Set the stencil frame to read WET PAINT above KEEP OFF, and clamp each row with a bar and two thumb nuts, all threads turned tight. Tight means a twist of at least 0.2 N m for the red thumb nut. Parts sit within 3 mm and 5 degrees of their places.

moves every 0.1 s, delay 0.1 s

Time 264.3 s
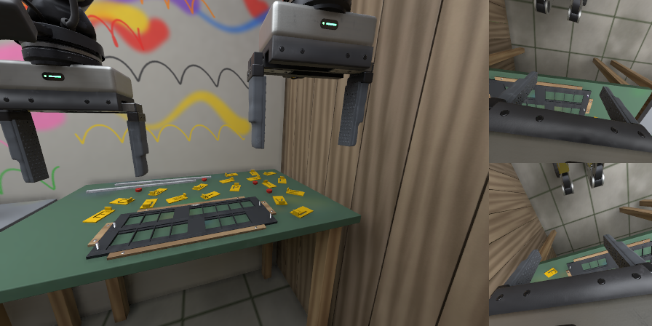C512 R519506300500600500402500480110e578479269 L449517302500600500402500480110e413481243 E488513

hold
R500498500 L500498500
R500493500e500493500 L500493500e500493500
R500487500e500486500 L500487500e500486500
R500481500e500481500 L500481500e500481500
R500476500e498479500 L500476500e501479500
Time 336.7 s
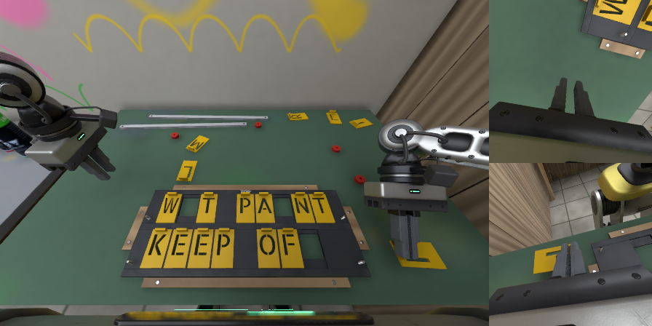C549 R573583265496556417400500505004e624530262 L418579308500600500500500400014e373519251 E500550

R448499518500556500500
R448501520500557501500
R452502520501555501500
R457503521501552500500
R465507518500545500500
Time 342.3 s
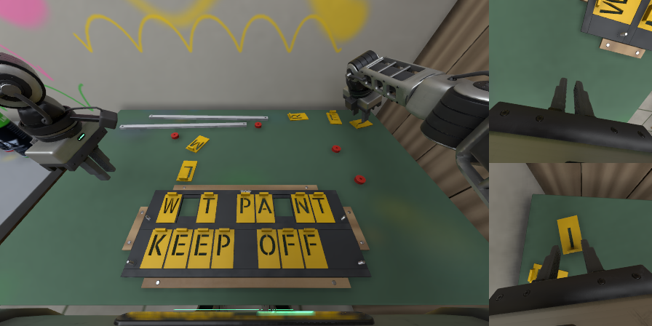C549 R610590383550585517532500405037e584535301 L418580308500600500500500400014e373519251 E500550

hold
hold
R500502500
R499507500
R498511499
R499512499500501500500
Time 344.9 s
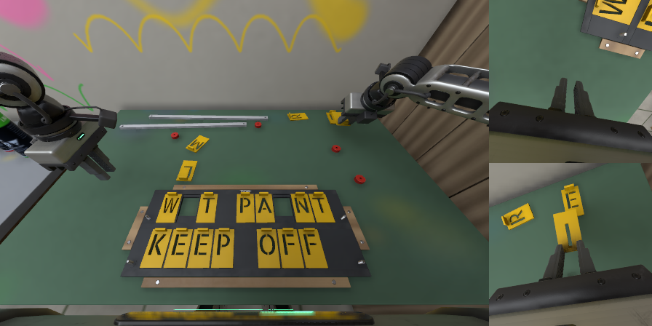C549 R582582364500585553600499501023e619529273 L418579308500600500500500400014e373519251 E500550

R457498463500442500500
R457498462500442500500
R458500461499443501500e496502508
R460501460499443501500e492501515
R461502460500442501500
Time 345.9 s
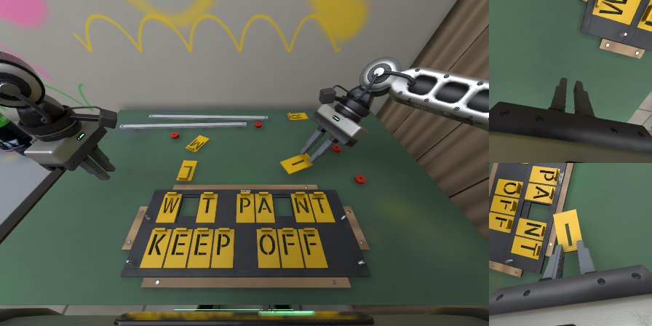C549 R540582322455585473449500586023e612533282 L418579308500600500500500400014e373519252 E500550

R473505465500447500500
R475506469500452500500
R481509476500462500500
R487513483499473500500
R493517491499486500500
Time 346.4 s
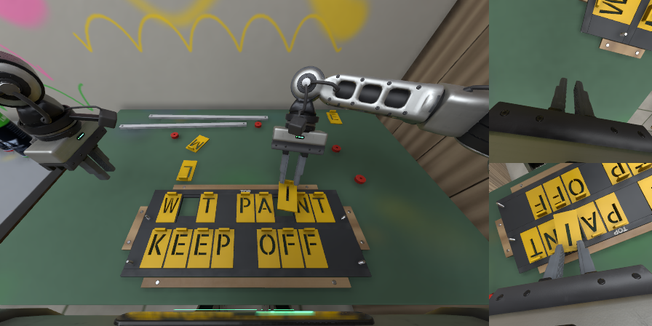C549 R527586304494585448401500512023e593535297 L418579308500600500500500400014e373519251 E500550

R497517497
R500511500
hold
R500500500501500500500
hold
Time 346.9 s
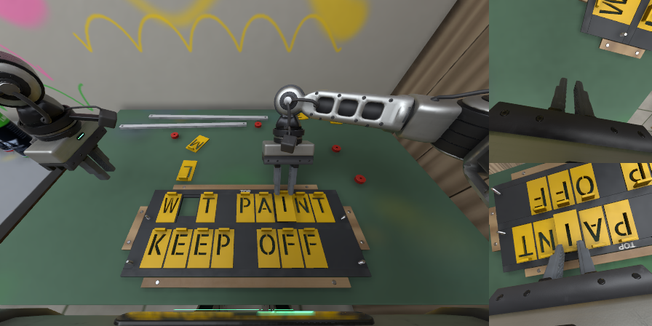C549 R525592302500585447400500500023e589538299 L418579308500600500500500400014e373519251 E500550

R500500500
R500500500499500500500
R500501500497500497500
R500503500494499494500
R500504500495499494500
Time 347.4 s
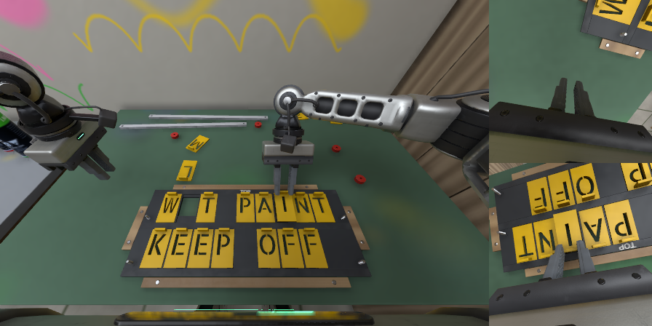C549 R525592302502584446400502500023e588538299 L418579308500600500500500400014e373519252 E500550

R499504500
R499503501
R498502502
R499501502502500503500e505497498
R500502501504500506500e510497496
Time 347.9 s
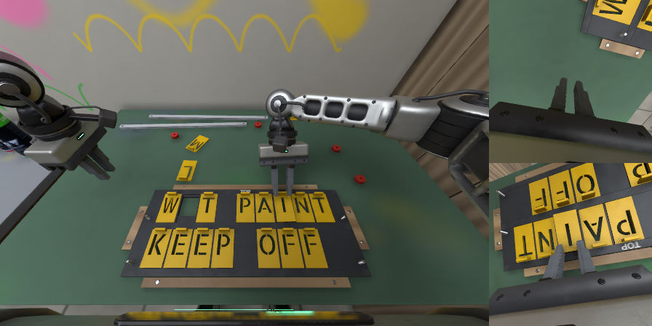C549 R524594302506581442400507499023e584539301 L418579308500600500500500400014e373519251 E500550

R500502500504500506500
R501502500503500503510
R501501500501500501509
hold
R500500499
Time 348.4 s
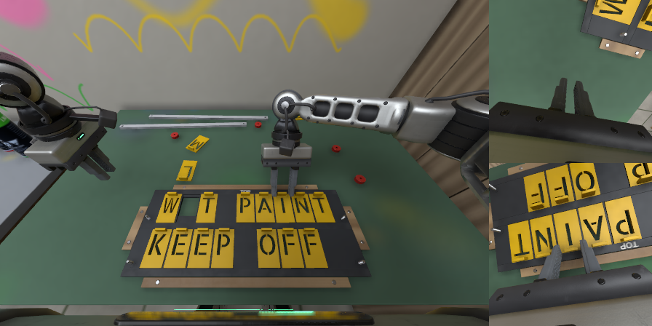C549 R525595302501584446400500499032e588539299 L418579308500600500500500400014e373519252 E500550

R500499499
R500491500
R500481501500501500500
R504479507500507500500
R508482514499514500500
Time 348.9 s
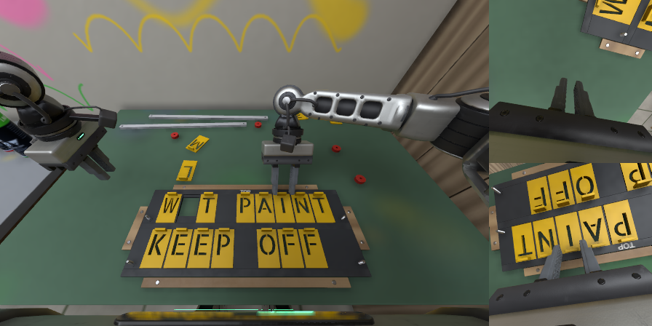C549 R525591302500584446400500499032e588537299 L418579308500600500500500400014e373519251 E500550

R514488524498524501500
R519492533498532501503
R524494541498540501500
R526494547497544501500
R530495552497548502500e523497482
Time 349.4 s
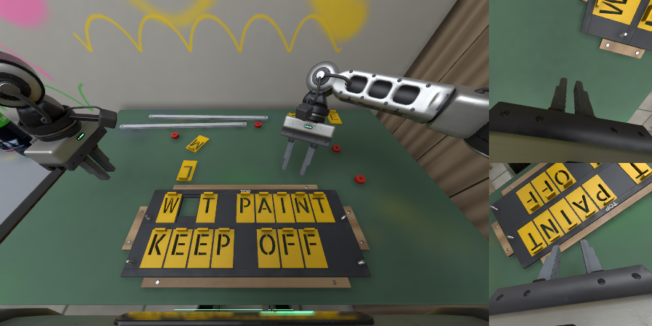C549 R531585314478583448408500538035e599535293 L418579308500600500500500400014e373519251 E500550

R532495556498551503500e522495482
R534496559499553503500
R535497560499554503500
R537499561500554503500
R539500562501553503500
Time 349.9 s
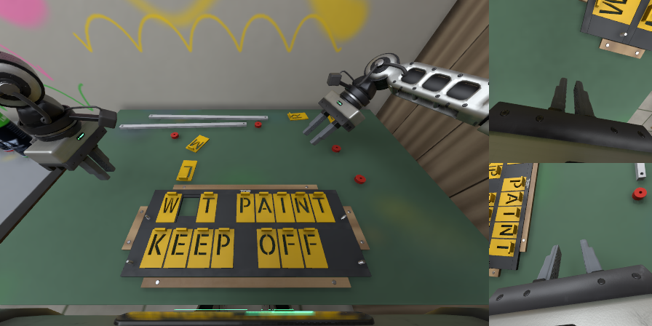C549 R550582346439579490485500599035e609534284 L418579308500600500500500400014e373519251 E500550

R540502562502553503500
R541504561502554503500
R543505559503553503500
R543505558504552502500e491491511
R542507555504550501500e482487520
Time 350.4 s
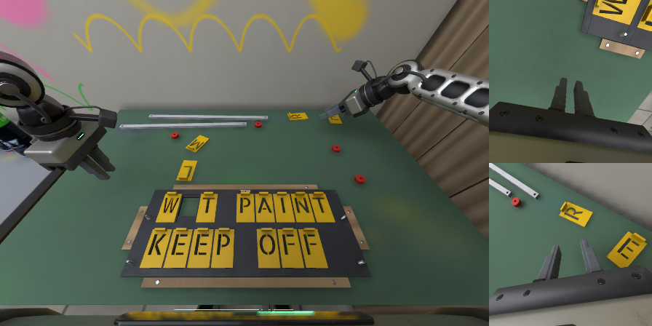C549 R572583379455575549574501567035e612534282 L418579308500600500500500400014e373519251 E500550

R540506551504547500500e473489526
R533509541503539500500
R524513531503530499500
R513511517502517499500
R504505507501506499500
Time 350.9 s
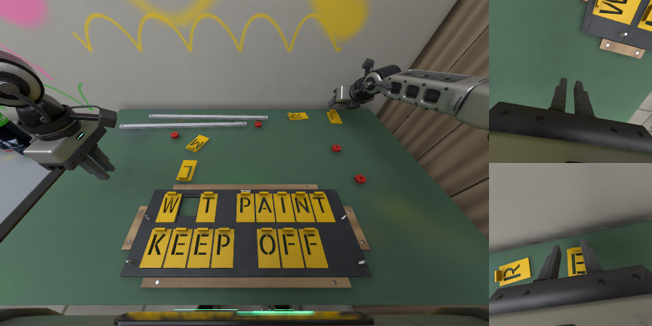C549 R592588402501571570600501497035e598531294 L418579308500600500500500400014e373519251 E500550

R500501501
hold
hold
R499505500
R499511499
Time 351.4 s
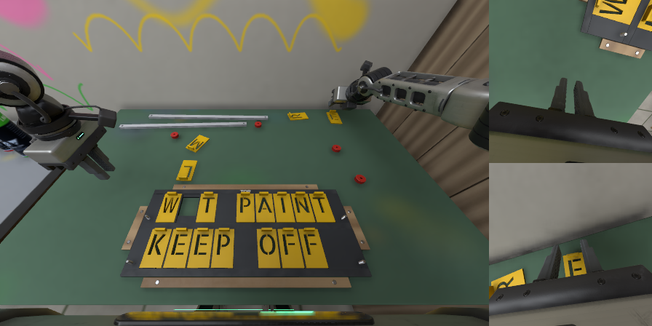C549 R593589404506571571600500491035e596532295 L418579308500600500500500400014e373519251 E500550

R499513499
R500511500500501500500
R500508500
R500506500500500500465
hold
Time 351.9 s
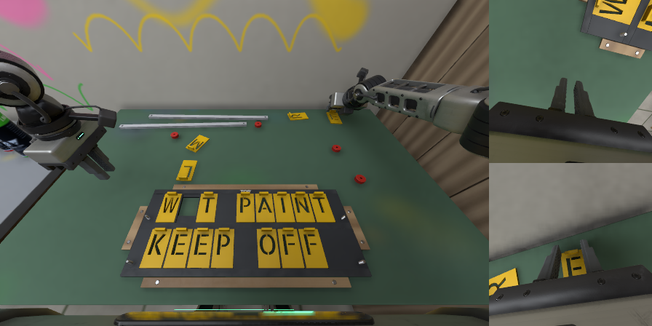C549 R593594404506571570600500491035e595535296 L418579308500600500500500400014e373519251 E500550

hold
hold
hold
R500500500
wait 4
R500499500
R500488500
R499474499
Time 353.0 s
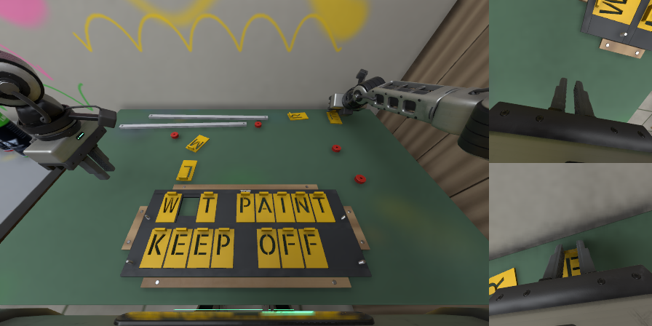C549 R593594404506571570600500491023e595535296 L418579308500600500500500400014e373519251 E500550

R493471494
R483479487
R471487478500499500500
R461492470
R454494464
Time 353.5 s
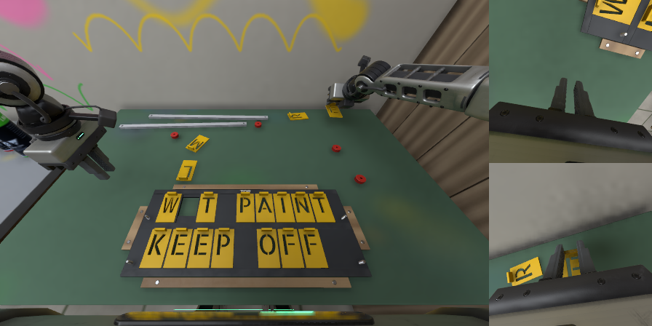C549 R586584398506570571600500492023e601526292 L418579308500600500500500400014e373519251 E500550

R450495462499499500500
R448496461e503490496
R447496460499499500500e498492501 L500500501500499500512
R447496460500499500500e495495504 L503501509500494498500
R447497460500499500500e490496508 L507502521501487496524
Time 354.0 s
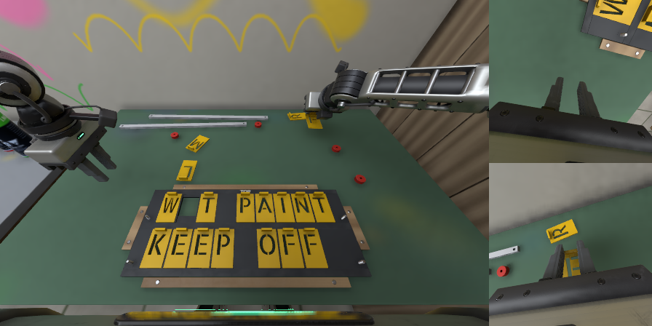C549 R560581378505571571600500493023e604521289 L418579308500600500501500400026e373519252 E500550

R447499461499499500500e485498512 L513504536502479493500
R447499461499498500500e479496515 L517505548502471490526
R447500460 L520505558504466489500
R448501460500499500500 L521505563506463488514
R448501460500499500500 L521506566509462488500
